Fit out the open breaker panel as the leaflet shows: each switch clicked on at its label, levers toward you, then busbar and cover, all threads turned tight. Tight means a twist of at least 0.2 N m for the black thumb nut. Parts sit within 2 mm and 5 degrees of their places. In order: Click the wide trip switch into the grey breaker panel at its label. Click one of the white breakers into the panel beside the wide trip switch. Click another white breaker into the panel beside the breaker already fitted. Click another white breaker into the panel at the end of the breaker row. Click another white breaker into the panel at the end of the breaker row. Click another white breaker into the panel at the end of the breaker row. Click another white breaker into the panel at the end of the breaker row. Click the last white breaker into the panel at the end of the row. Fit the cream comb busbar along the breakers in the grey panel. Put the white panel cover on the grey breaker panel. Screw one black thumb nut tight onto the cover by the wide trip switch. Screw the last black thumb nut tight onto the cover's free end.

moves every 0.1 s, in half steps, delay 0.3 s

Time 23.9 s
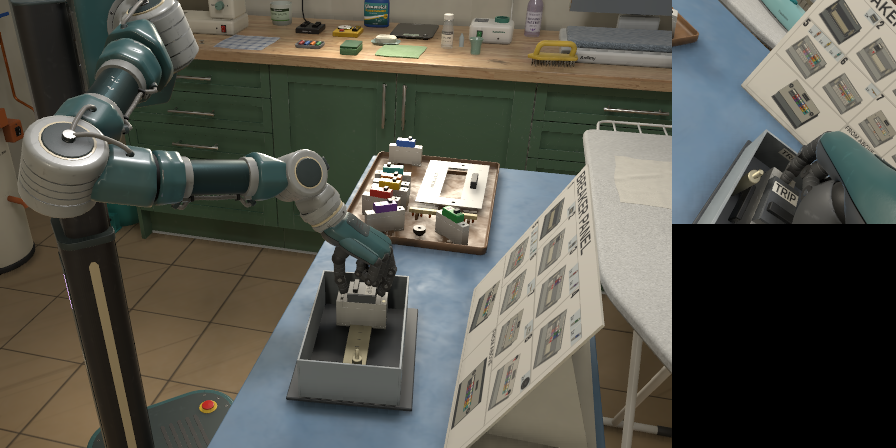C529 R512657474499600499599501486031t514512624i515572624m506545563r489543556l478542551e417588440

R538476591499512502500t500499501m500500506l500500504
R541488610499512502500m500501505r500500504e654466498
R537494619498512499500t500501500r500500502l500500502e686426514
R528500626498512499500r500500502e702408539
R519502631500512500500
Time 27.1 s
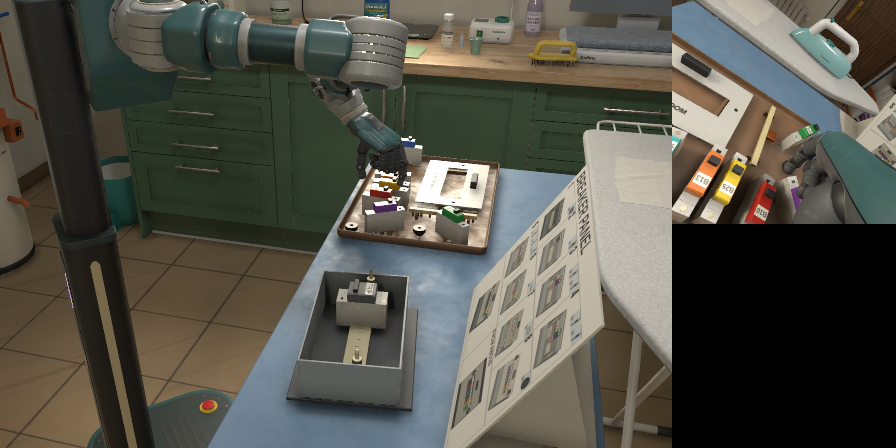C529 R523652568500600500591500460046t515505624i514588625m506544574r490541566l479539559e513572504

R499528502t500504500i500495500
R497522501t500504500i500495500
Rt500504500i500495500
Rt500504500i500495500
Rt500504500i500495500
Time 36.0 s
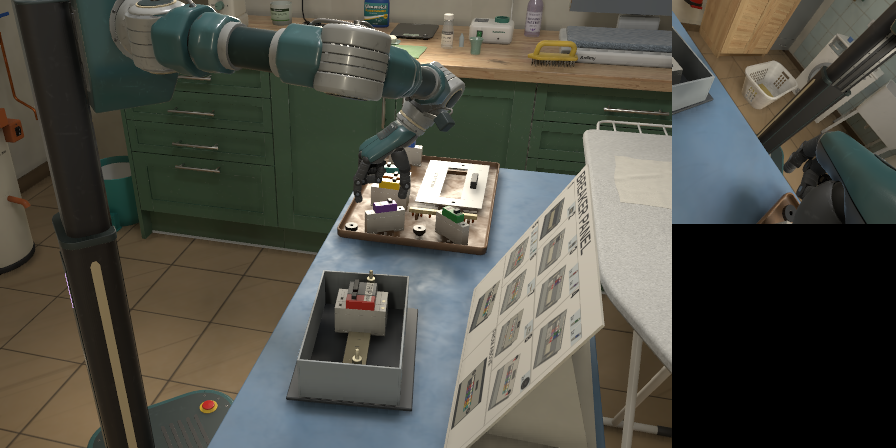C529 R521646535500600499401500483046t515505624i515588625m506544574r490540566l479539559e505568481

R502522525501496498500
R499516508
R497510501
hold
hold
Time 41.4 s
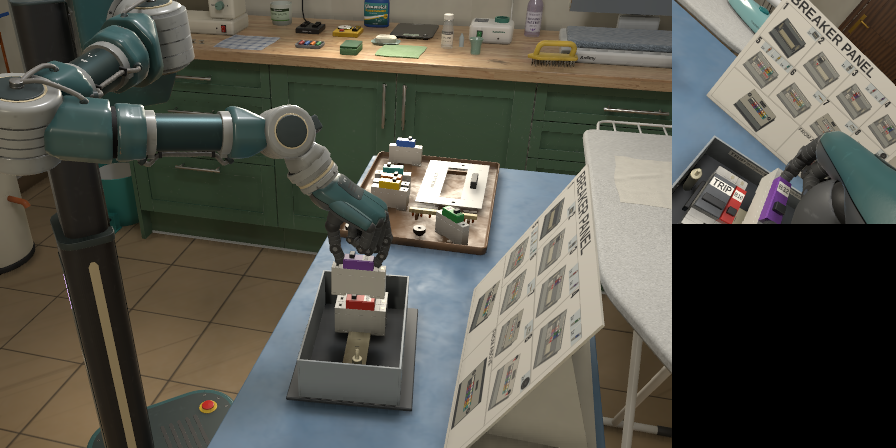C529 R508636461500600500599500484026t515518624i515573625m507545562r490543556l478542550e407574440

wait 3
R500500504
R502500505
hold
hold
R501500503
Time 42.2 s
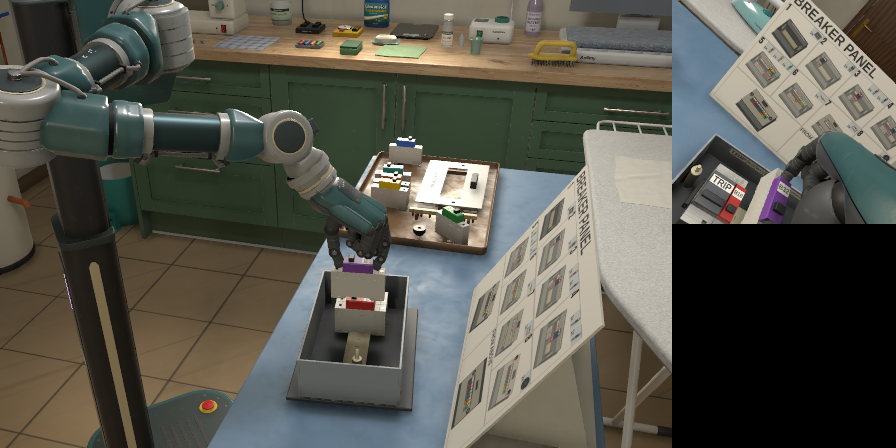C529 R508637461500600501599500486026t515518624i515573625m507545562r490543556l478542550e406572440

hold
R501504503
R500512504499500502500
R502524505
R503538503
R501548503e512520499
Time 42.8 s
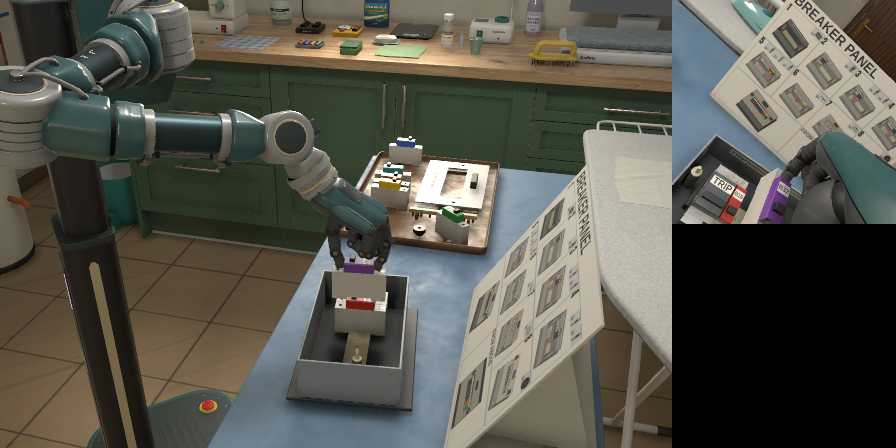C529 R509637461500600501599500486026t515518624i515573625m507545562r490543556l478542550e407572440

R498550504e511526500
R499546506e511526500
R499544506
R501540507
R500534504
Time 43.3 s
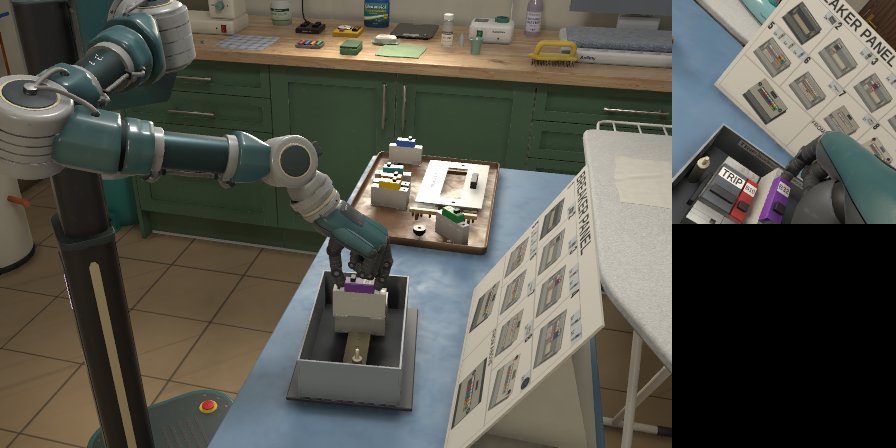C529 R509647461499600500599501486026t515518624i515573625m507545562r490543556l478542550e409576439

R500528504
R498524504
R499520502
R499524502499502502500
R500524500
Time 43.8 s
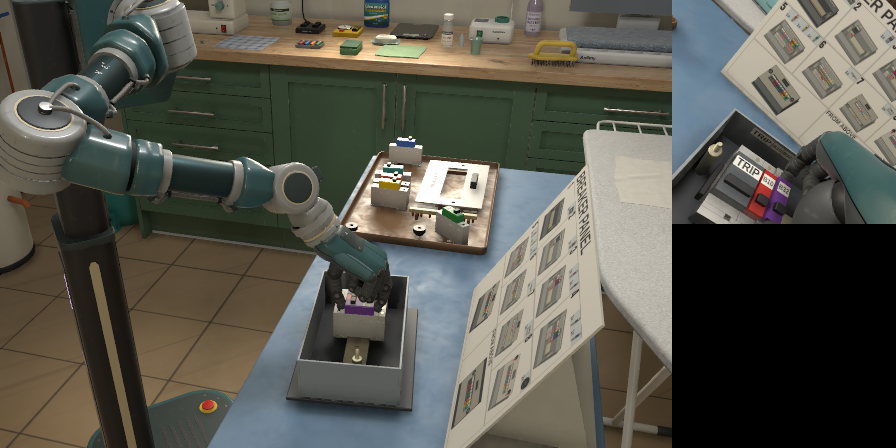C529 R509657462499600501599501486026t515518624i515573625m507545562r490543556l478542550e411580439

R498524499
R498524499
hold
hold
Rt501510499i501491499
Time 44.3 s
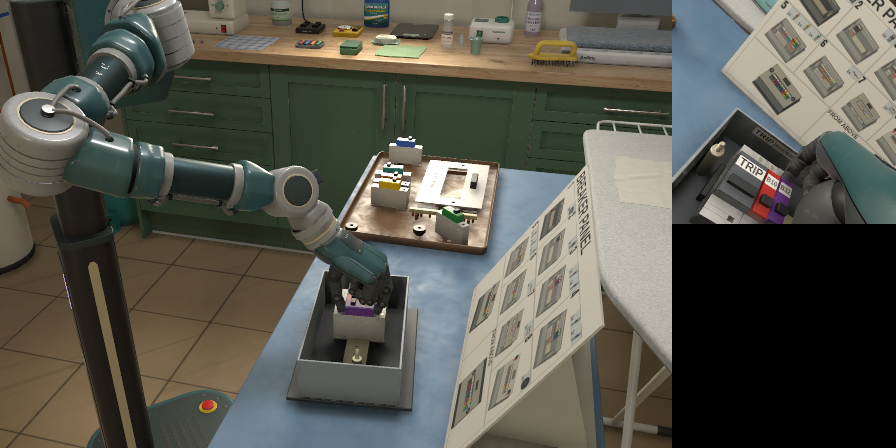C529 R509658462500600500599500485026t513517624i514572625m507545562r490543556l478542550e413581439

R497518501t500501500i500499500
R497512501t500499500i500501500e497510503
R499504502499500502500t500499500i500502500
R498486504t500499500i500504501
R500464509t500499500i500505501
R510446522498504499500t501493500i500511501m500499504r500499502l500500502
R518446539498510499500t501490500i500513500m500498507r500498506l500499503e521504496
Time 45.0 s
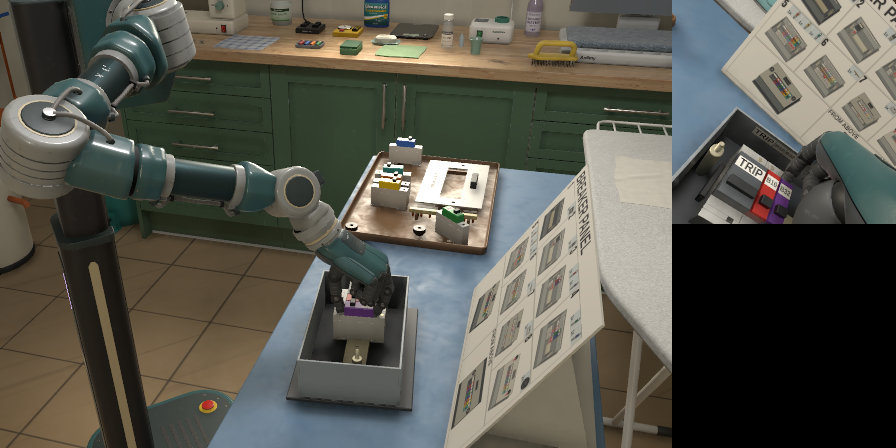C529 R510658462500600500599500485029t513514624i514571624m507545562r490543556l478542550e412582439

R535460564500518500500t501493500m500498508r500498504l501498506e555524494
R548476585499524502500t501497500i501506500m500500506r500497505l500499503e597530493
R559490600499530502500m500501505r500498504l501498503e638518495
R562496606500532500500l501499503e675474505
R565496610498534499500r500500502e703432522
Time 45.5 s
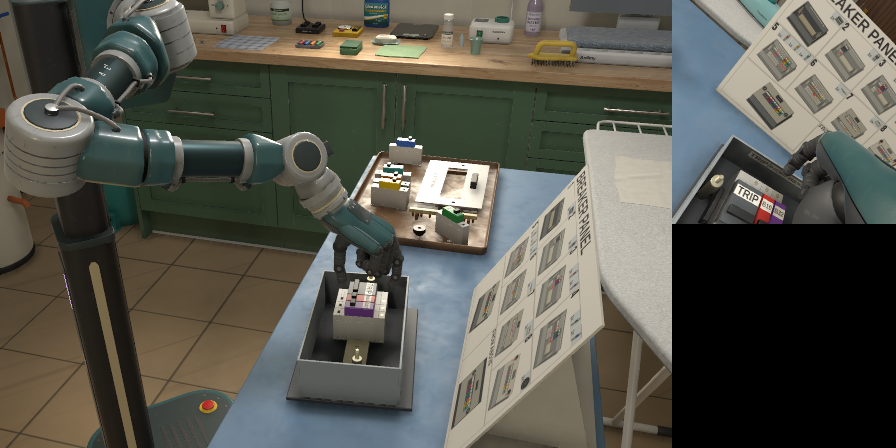C529 R513648469500600500598500478044t514506624i514586625m507543569r490541560l478540554e416581438

R563500611499534502500r500500502l500500502e710424549
R563500615500534500500m500500501r500501501l500500502
R563502615500534500500r500501501
R564498613500534500500r500501501
R562498613500534500500
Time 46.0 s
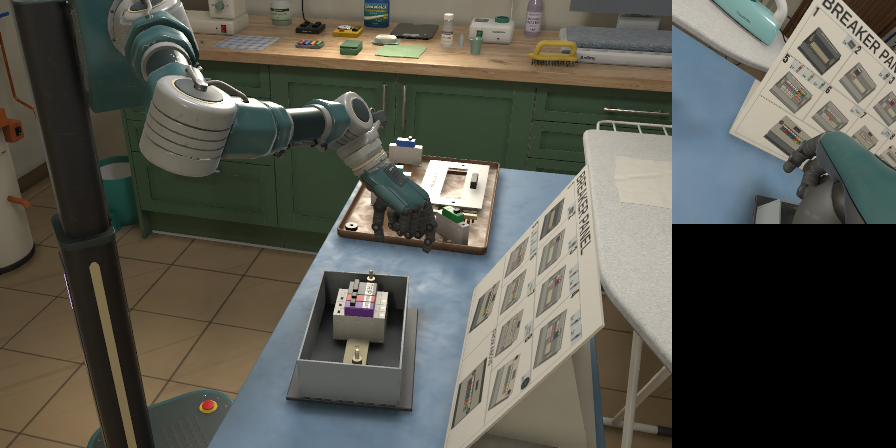C529 R529646494499600499588500452046t515505624i515588625m507544574r490539564l479539558e461573442

R560498612500532500500
R559498609501532498500
R554504600501530498500
R546510588500526500500
R533518565500518500500
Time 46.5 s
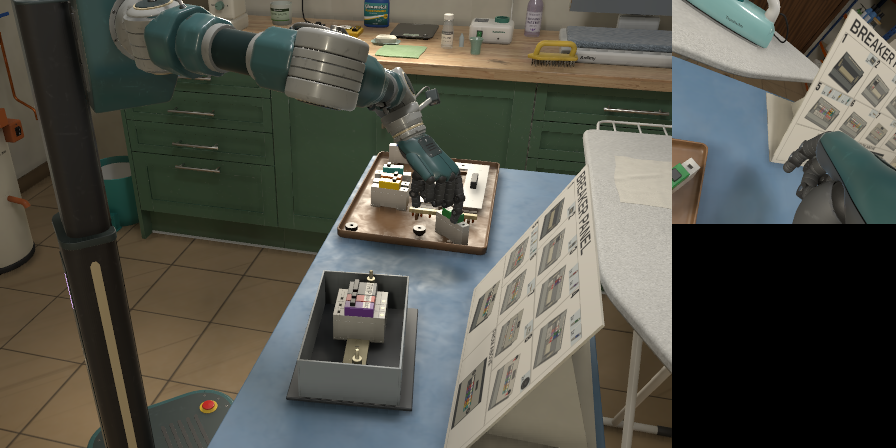C529 R546646523499600500569501428046t515505624i515588625m507544574r490540566l479539560e499567471

R520522539500512500500
R508522517501506498500
R502516505
R497508501
R497502501
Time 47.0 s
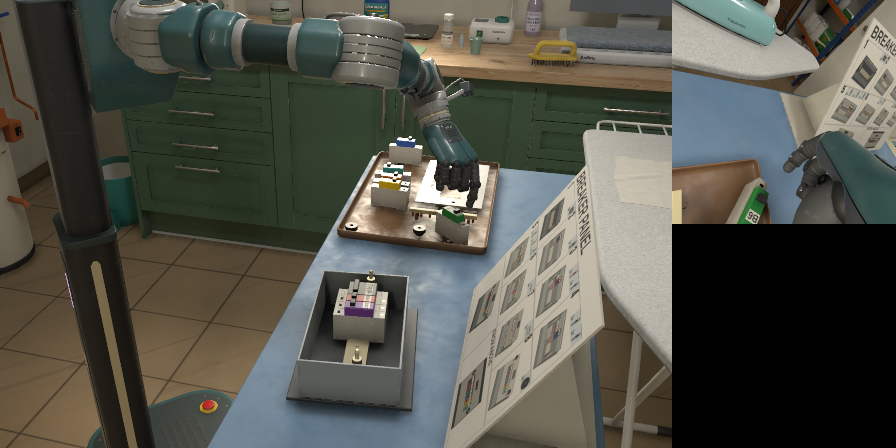C529 R557650543498600500553501415046t515505624i515588625m507544574r490540566l479539560e511569495

hold
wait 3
R496498498
R495498498
hold
hold
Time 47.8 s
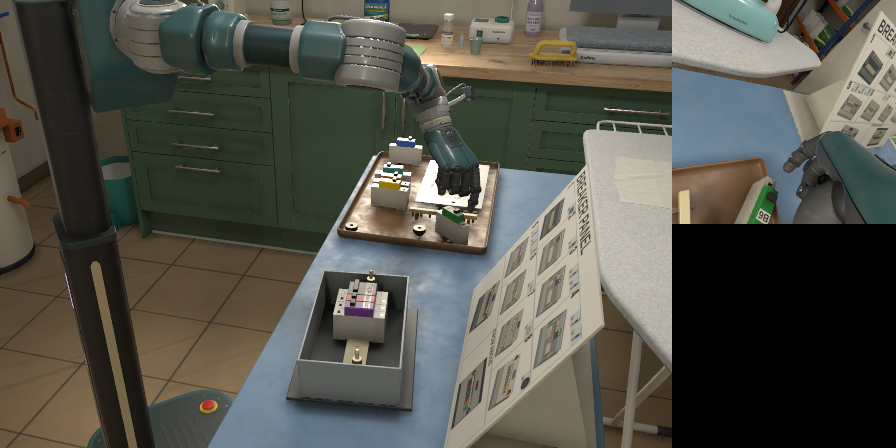C529 R558653543499600500553501415046t515505624i515588625m507544574r490540566l479539560e512571497

hold
R497504503t500503500i500497500
R496514505t500506500i500495500
R494524504i500495500
R497530503499500497500t500505500i500495500
R497528501t500505500i500495500
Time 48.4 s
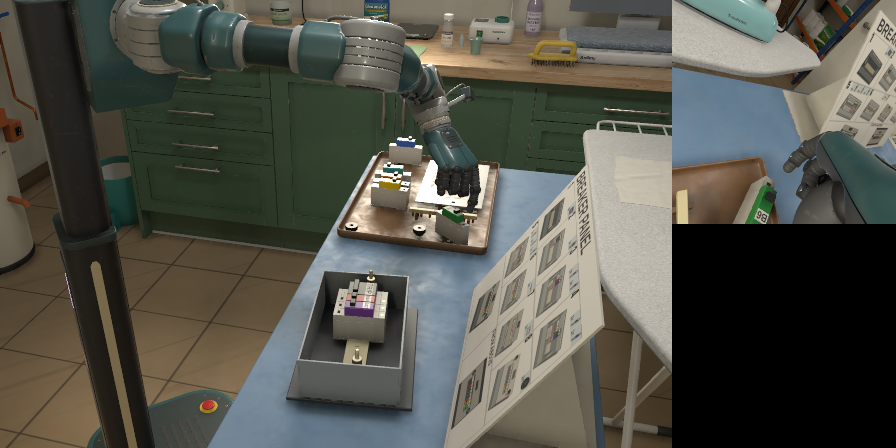C529 R558653543499600500553501415045t515506624i515588625m507544574r490540566l479539560e511571496

R496522500i500495500
Rt500504500i500495500
Rt500503500i500495500
R497498501t500504500i500495500
Rt500504500i500495500
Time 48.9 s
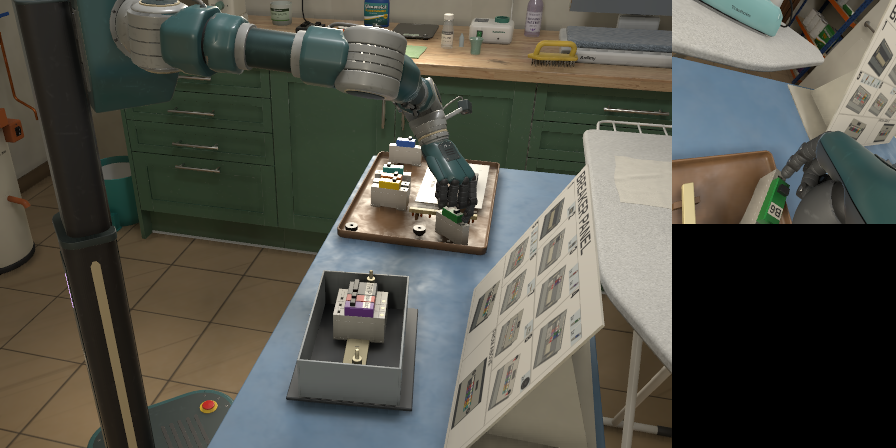C529 R557660543500600500553500415033t515514624i515579625m507544574r490540566l479539560e512574499

Rt500499500i500495500
Rt500503500
Rt501510499i501490498m500500497r500500498l500501498
Rt502518497i502486497r500500497l501500497
Rt502518497i502485497m500500497l501500497
Rt501520496i502483496m500500497r500500497l501500497
Rm500500497r500500497
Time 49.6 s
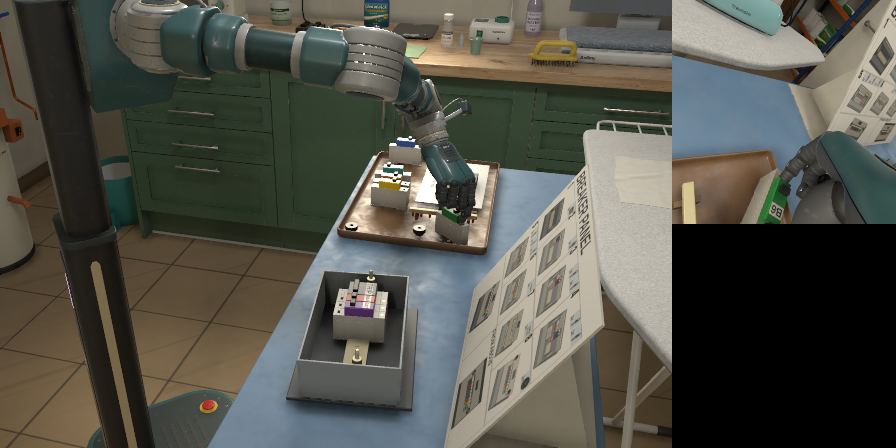C529 R557660543500600500553500415028t515516624i515573626m507544574r490540566l479539560e512574499

Rm500500497l500500498
R497496501t501518497m500500497r500500497l500500498
R497488501
R497474501m500500497r500501497l500501498
R497450501
